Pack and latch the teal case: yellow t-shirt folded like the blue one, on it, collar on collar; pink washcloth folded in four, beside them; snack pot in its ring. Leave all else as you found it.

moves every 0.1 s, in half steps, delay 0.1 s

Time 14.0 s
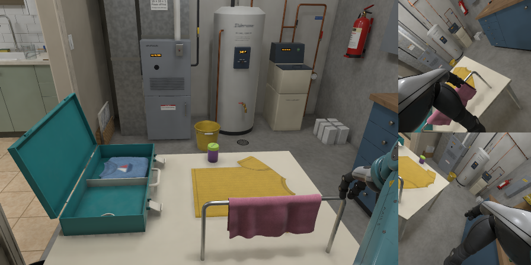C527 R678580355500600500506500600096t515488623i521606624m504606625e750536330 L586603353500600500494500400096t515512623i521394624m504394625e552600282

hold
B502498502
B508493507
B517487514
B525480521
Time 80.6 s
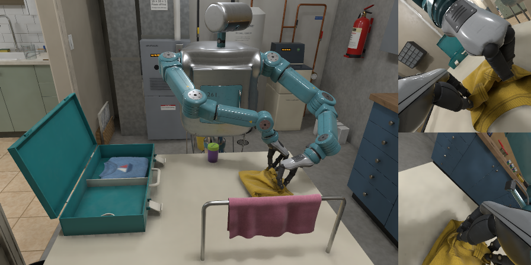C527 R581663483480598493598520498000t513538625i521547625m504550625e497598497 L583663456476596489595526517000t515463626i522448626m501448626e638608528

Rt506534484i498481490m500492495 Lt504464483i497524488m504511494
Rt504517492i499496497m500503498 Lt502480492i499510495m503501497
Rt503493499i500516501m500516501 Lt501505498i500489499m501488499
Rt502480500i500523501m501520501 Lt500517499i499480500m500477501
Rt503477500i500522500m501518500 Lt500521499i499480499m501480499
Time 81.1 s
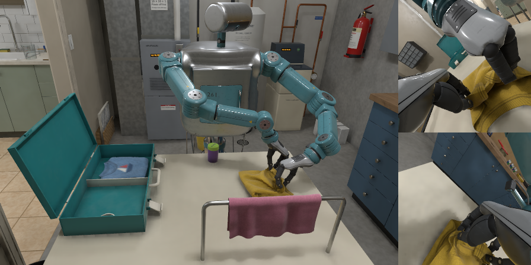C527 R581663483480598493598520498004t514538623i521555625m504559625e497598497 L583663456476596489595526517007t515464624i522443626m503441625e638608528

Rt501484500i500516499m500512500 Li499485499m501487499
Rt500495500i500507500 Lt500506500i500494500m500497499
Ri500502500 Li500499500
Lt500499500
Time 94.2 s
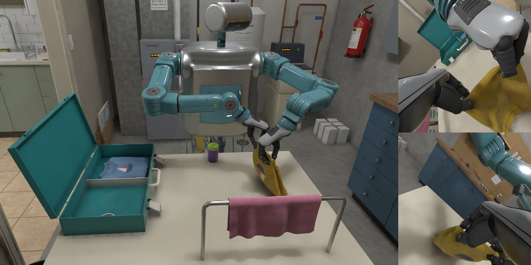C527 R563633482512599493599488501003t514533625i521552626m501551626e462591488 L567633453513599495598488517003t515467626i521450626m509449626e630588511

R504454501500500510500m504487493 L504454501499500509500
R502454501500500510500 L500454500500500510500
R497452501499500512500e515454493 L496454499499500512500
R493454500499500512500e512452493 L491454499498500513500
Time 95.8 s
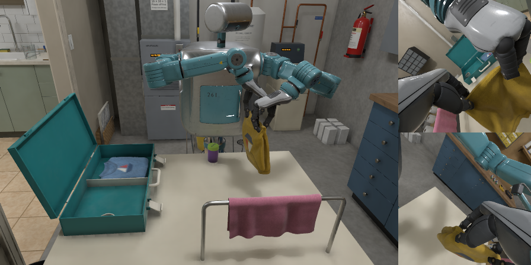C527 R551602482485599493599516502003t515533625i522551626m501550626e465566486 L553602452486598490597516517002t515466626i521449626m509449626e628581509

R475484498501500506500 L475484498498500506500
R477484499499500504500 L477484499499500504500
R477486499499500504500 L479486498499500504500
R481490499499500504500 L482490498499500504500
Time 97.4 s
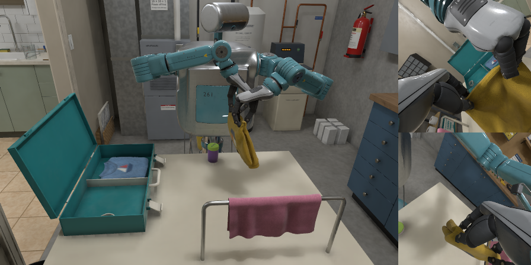C527 R532598481479598494598521496003t514533625i522551626m501550626e453563491 L533598451480597491597521511002t515466626i521449626m509449626e617580503

B487461438
B486457432
B486456429
B486457430
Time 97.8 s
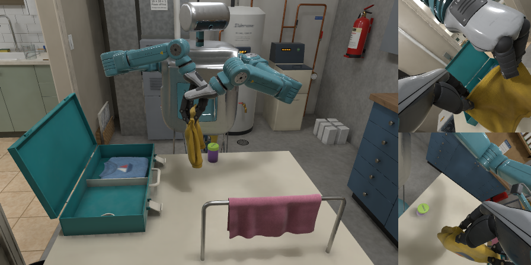C527 R494598487478598498595521476003t514532625i522551626m501550626e420563510 L489598458479598495597521492002t516466626i521449626m509449626e583580492

B487460435
B488465443
B491472454
B494479466
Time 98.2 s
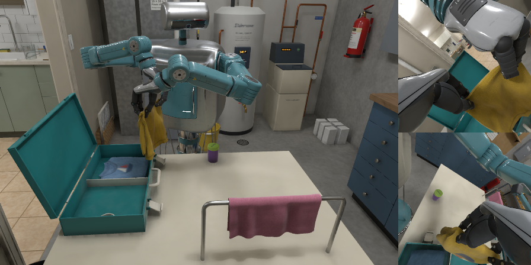C527 R458598499479598502589520459003t513532625i522550626m501550626e389563538 L448598472478598499594521473002t516466626i521449626m509449626e546580487

B497488480
hold
hold
B500500500
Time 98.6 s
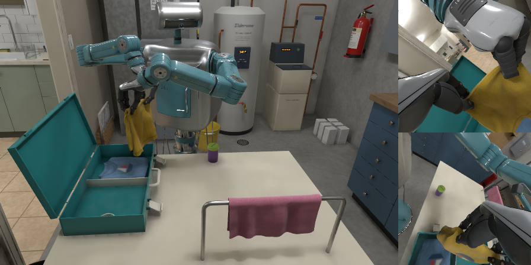C527 R450598503479598503587520454003t512532625i522550626m501550626e380563549 L438598476478598500593521469002t516466626i521449626m509449626e533580487

hold
R489498502502498501500t507539483 L493498503499498502500
R483498500502494504500 L493498500501494503500
R478498500503490507500m504487493 L492500497501492506500
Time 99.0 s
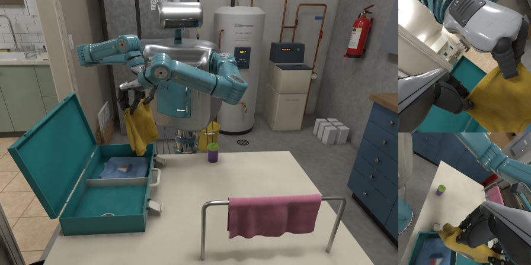C527 R448598504477597503587522456003t512532625i522550626m501550626e380563549 L437597477477597500593522470002t516466626i521449626m509449626e533580487

R473498501502490508500 L487498498502490508500
R466496501502490508500 L484496499502490508500
R466496501503488509500 L484498499502488508500
R464498500505486511500 L481500499502488508500
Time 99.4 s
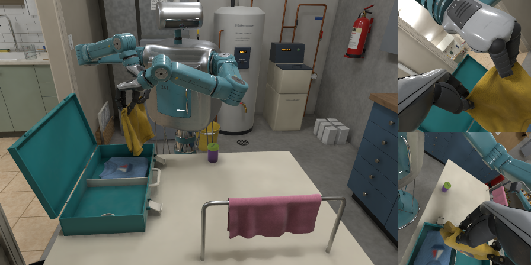C527 R442597504472596503589527463003t513532626i522550626m501550626e378562550 L434597476472596499593527477002t516466626i521449626m509449626e534581487

R461498500505486511500 L479500498503486509500
R458498501504486512500 L477500499502486511500
R458500501504486512500 L475500498502486511500
R460500499505484513500 L475498498502486511500
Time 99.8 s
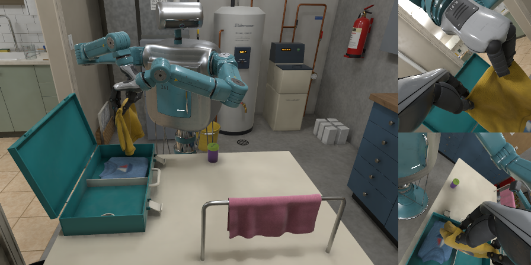C527 R432597504463593502590536475003t513532626i522550626m501550626e377562552 L428597476465594497593535488002t515466626i521449626m509449626e533583488

R458500501505484513500 L472500498502484511500
R458502501504486512500 L472500498501484513500
R457504500502488511500 L471500500499486512500
R457506500500488510500 L470504499499486512500
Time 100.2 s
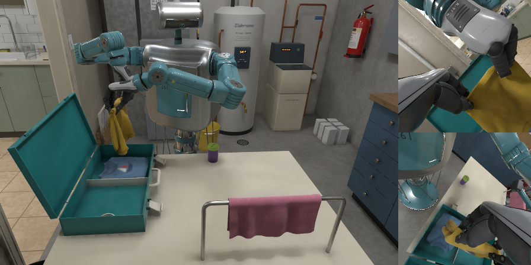C527 R424597504456590501589544484003t514532626i522550626m501550626e376561552 L423597475458591494591542498002t515466626i521449626m509449626e532585488

R458508501500488510500e488494511 L468508497499488512500
R461512500500490510500 L470510499499488512500
R461514500500490510500 L471514497499488512500
R464516500502490508500 L470516499498490511500
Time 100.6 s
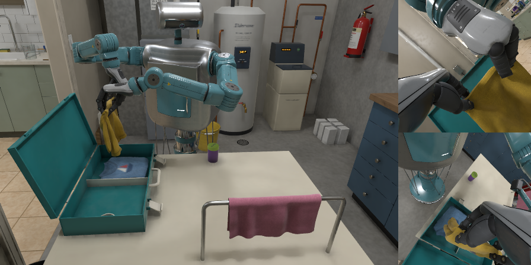C527 R415599503450587497586550492003t514532626i522550626m502550626e373561555 L416598475452587490587549506002t515466626i521449626m509449626e529587488

R464516500502490508500 L471518497499492509500e483514503
R467516499502492508500 L472518498499492509500
R471514500500492507500 L472516498499492509500
R476512500500492507500 L477516499500492507500
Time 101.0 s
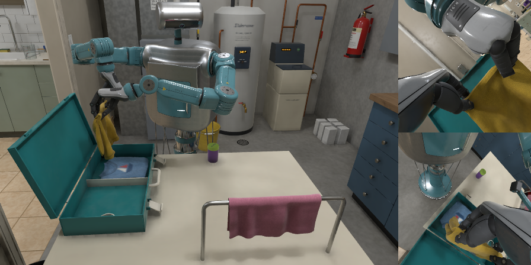C527 R406602503445583494584555499003t514532626i522550626m502550626e370563557 L409602474447583485583555512002t515466626i521449626m509448626e524592489

R478512500500494507500 L478514500500494507500
R488508499 L488508499499496504500
R496504499
L500500500
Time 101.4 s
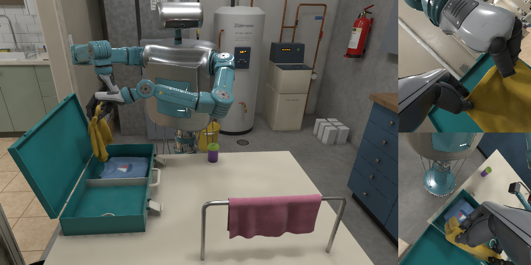C527 R403604503443582492582557501003t514532626i522550626m502550626e369564558 L406604474445582484581557514002t515466626i521449626m509448626e522595491

hold
hold
hold
hold
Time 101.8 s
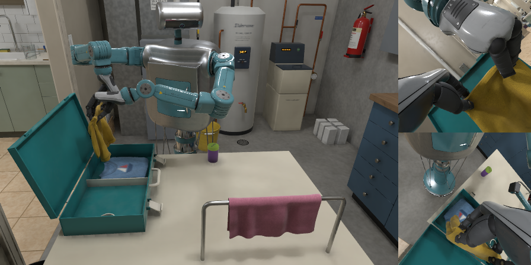C527 R403604503443582492582557501003t514532626i522550626m502550626e369564558 L406604474445582484581557514002t515466626i521449626m509448626e522595491

hold
hold
hold
hold
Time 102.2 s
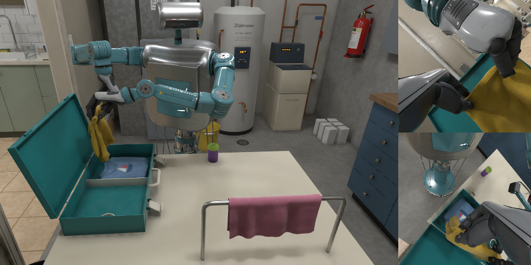C527 R403604503443582492582557501003t514532626i522550626m502550626e369564558 L406604474445582484581557514002t515466626i521449626m509448626e522595491

hold
hold
hold
hold
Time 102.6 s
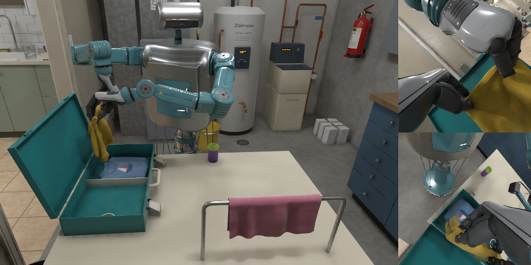C527 R403604503443582492582557501003t514532626i522550626m502550626e369564558 L406604474445582484581557514002t515466626i521449626m509448626e522595491

hold
hold
hold
hold
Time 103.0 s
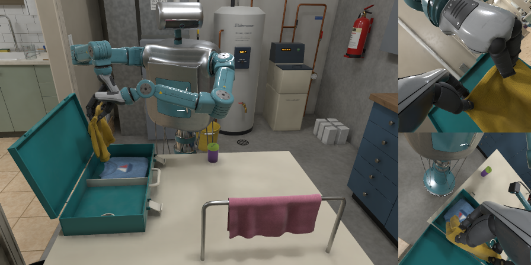C527 R403604503443582492582557501003t514532626i522550626m502550626e369564558 L406604474445582484581557514002t515466626i521449626m509448626e522595491

hold
hold
hold
R492504502 L493504500
R484510501 L486510500
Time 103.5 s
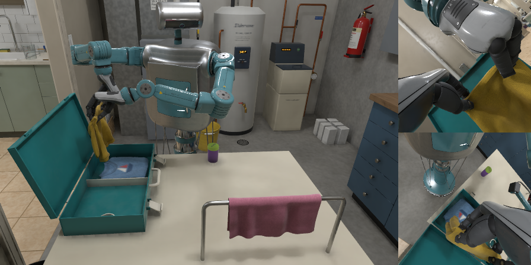C527 R403604503443582492582557501003t514532626i522550626m502550626e369564558 L406604474445582484581557514002t515466626i521449626m509448626e522595491

R481516504 L480516501
R479518503 L479518503
R479520503 L479520503
R482522502 L482522502
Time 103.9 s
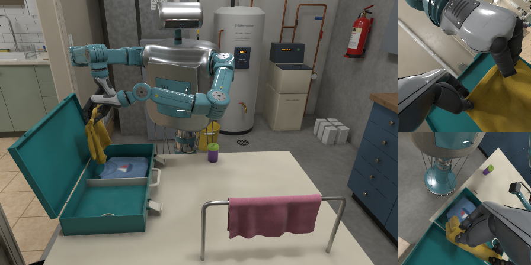C527 R399608503443582492582557501003t514532626i522550626m502550626e367566559 L401608474445582484581557514002t515466626i521449626m509448626e519597491

R486524503 L486526500
R492526502 L490528500
R496530502 L496532502
R499536502 L500536500
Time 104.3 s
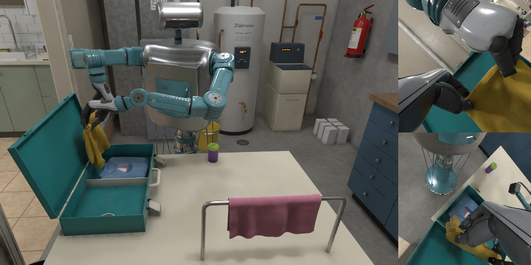C527 R396614504443582492582557501003t514532626i522550626m502550626e365570561 L399614474445582484581557514002t515466626i521449626m509448626e516600493

R500538500e498512503 L501536498
R503536499 L503536499
R509532501 L509532501
R516530501 L517530500
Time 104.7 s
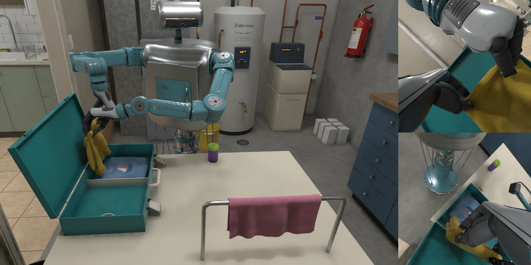C527 R396621504443582492582557501003t514532626i522550626m502550626e364572562 L399621474445582484581557514002t515466626i521449626m509448626e516603495

R525524502 L526524501
R534522504 L532522503
R534522504 L534522504
R532522503 L532522503
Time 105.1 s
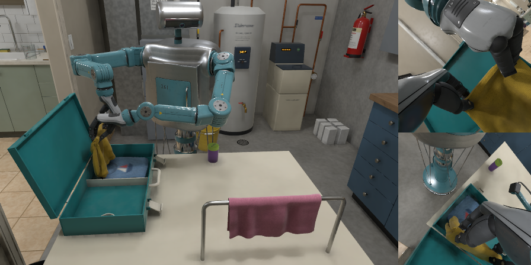C527 R403627505443582492582558501003t514532626i522550626m502550626e367575559 L406627475445582483581558514002t515466626i521449626m509448626e523608496

R528522502499500497500 L528522502501500498500
R525520502 L526522501
R525520502499500497500 L523520501499500497500
R522518503 L523518501499500497500
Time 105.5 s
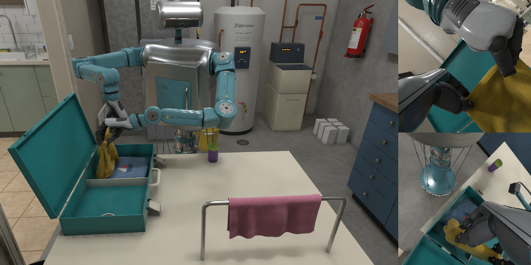C527 R408631505444582492583556501003t514532626i522550626m502550626e368577558 L411631475445582484581557514002t515466626i521449626m509448626e527609496

R521516502501500498500 L521516502
R519516501 L519516501501500498500
R518514502499500497500 L516514501
R513512502 L513512502501500498500
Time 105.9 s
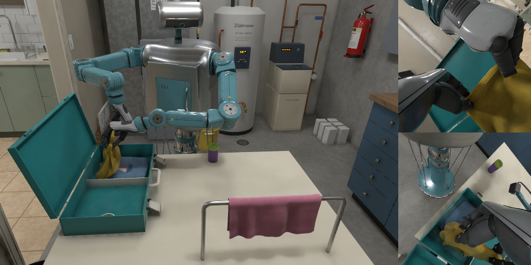C527 R413635505445583492583555501003t514532626i522550626m502550626e370580556 L415635476447583484582555514002t515466626i521449626m509448626e532611497

R507506500 L509506501
hold
L500500500
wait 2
R506506502 L507506500
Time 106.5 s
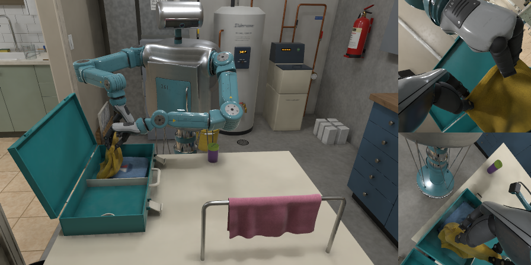C527 R414636505446584492584555501003t514532626i522550626m502550626e371581556 L417636476447583484582555515002t515466626i521449626m509448626e533611497

R515512503501500498500 L513512502499500497500
R521518502 L519518501
R522518503499500497500 L523520501501500496500
R524520504501500496500 L525522502
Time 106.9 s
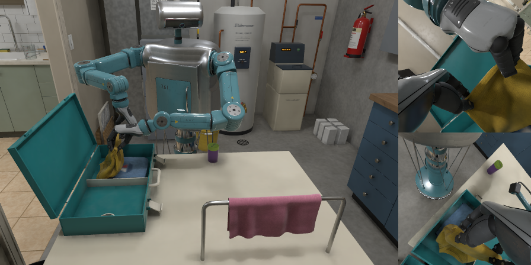C527 R417639506446584492584554501003t514532626i522550626m502550626e372582555 L420639476449584484583554514002t515466626i521449626m509448626e536612497

R527522504501500496500e507506493 L527522504501500496500
R529524503499500497500e511508491 L529524503
R532524503499500494500 L532524503501500496500
R534522504500500493500 L534522504502500494500
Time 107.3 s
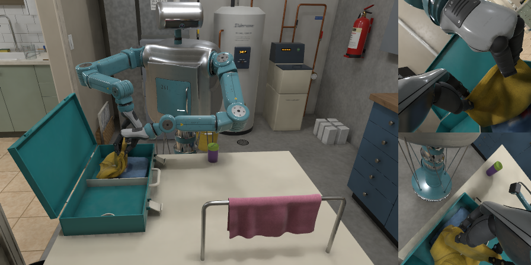C527 R423644507449586492586551501003t514532626i522550626m502550626e374584553 L426644477451586484585551515002t515466626i521449626m509448626e541613498

R534522504500500493500 L532522503503500492500
R532522503500500493500 L532522503501500491500
R532522503500500490500 L533522501501500491500e524488497
R531520504500500490500 L532520503501500491500e524486497
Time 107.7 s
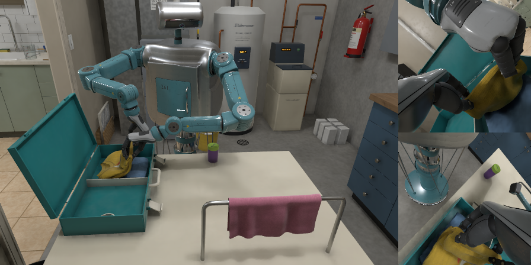C527 R431648507454589493589546501003t514532626i522550626m502550626e377588552 L433649478456589485588546515002t515466626i521449626m509448626e546612499

R531518504500500490500 L530516501501500491500
R529516503500500490500 L529516503502500489500
R526512501500500490500 L526512501502500489500
R522510500500500490500 L522510500502500489500
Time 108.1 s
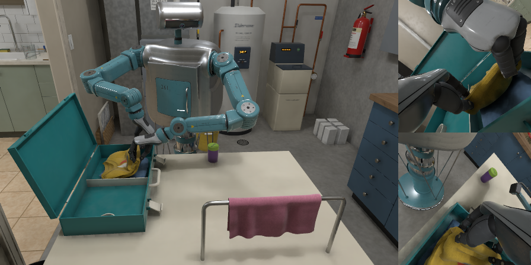C527 R438652508461592492592539501003t514532626i522550626m502550626e379592552 L440652478462592486590539516002t515466626i521449626m509448626e551610499

R518508502500500490500 L519508501501500491500
R511506502 L512506501502500494500
Ri496476488 L504502501
hold
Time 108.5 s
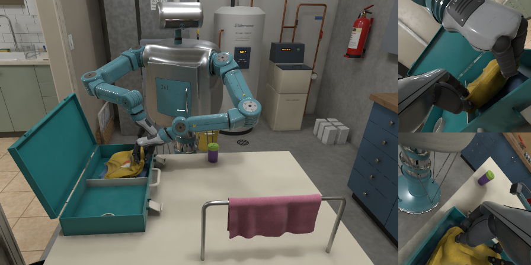C527 R441654508466594492594535501003t514532626i522550626m501550626e379595552 L444654478467594487593534516002t515466626i521449626m509449626e552608498

R500500500m504487493
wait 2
R500500500501502503500 L497500501499502502500
L494500501499504504500
R497500501501504506500 L493500500498504506500
R497500501500506507500 L493500500498504506500
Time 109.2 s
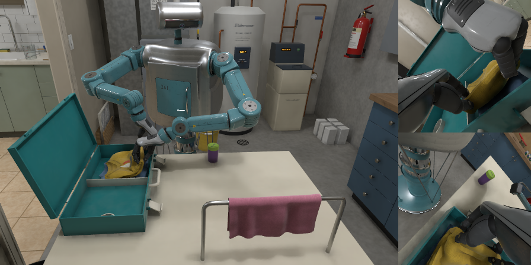C527 R441654508464593493593536501003t514532626i522550626m501550626e380595552 L443654479466593488592536515002t515466626i521449626m509449626e552608498

R497500501500506507500t505540482 L493502500500506507500
R497500501500506507500 L492500502500506507500
R496500502500506507500 L490500500498506506500
R496500502501506506500 L489502502498506506500
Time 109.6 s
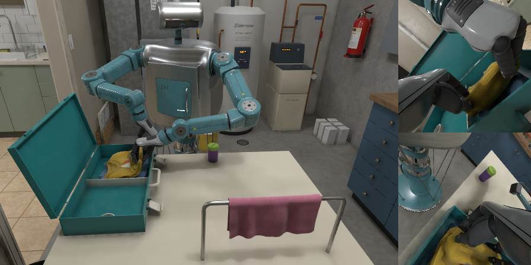C527 R440654508459591495591541497003t514532626i522550626m501550626e381594551 L441654479461591488591540511002t515466626i521449626m509449626e552607498

R494500501501506506500 L487500501500508507500
R496502499501506506500 L486502503501508506500
R497504501499508504500 L487504501499508504500
R496506502499508504500 L489508502501508503500
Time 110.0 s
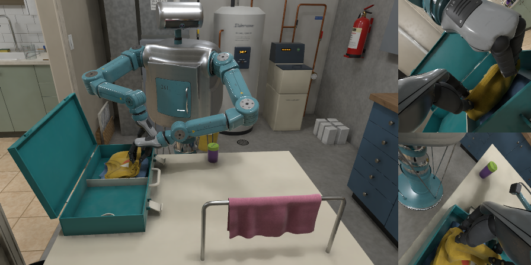C527 R439654509455589497589544493003t514532626i522550625m501550626e381593550 L438654479456589490589545506002t515466626i521449626m509448626e550605496

R494508501501508503500m504487493 L487506501501508503500
R496508499501506503500 L488508499501506503500e480474486
R496508499501506503500 L491508499499504502500
L494506501499504502500
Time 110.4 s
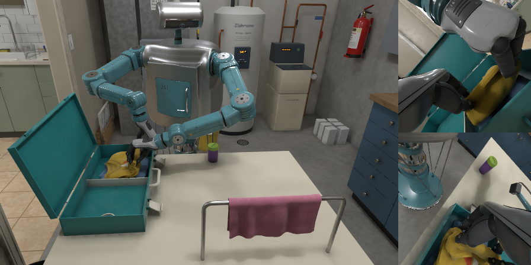C527 R438656509453588500587547487003t514532626i522550625m502550626e382594550 L435656479454588493589547501002t515466626i521449626m509448626e545599493

R499502502 Le497502501
hold
hold
hold
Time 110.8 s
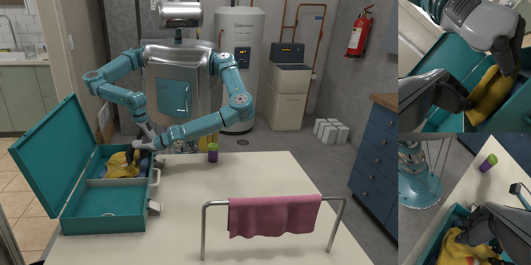C527 R437656509452588501587547487003t514532626i522549625m502550626e382594550 L435656479453588493588547500002t515466626i521449626m509448626e544599493

R496490499 L496490499
R488482499 L491480499502498501500e492478490
R486474500499498502500 L487472501501498503500e495486494
R484472499501498503500 L486470500
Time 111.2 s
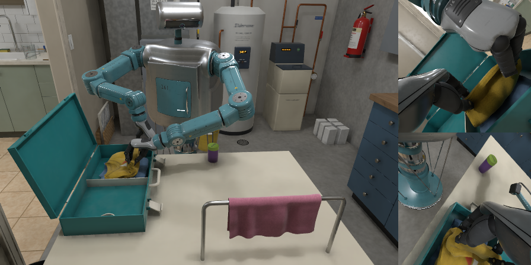C527 R436654509452588500587547487003t514532626i522549625m502550626e381593550 L434654479453588493588547500002t515466626i521449626m509448626e543597492

R482468498501498503500 L486468500499498502500
R479466498501498503500 L483466500
R478464500501498503500 L482464498501496503500
R477462499501498503500e485470504 L479460498
